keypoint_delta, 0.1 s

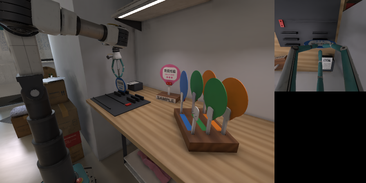R -167 211 1092, 3 100 3, -18 -2 98, 20, tips 0 -16 199, 14 8 199, -14 8 199. Base. Camera 1209, -1 31 95, 100 4 0

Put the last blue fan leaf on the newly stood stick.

R501517500500500496498500505t500500500i500500500m500500500
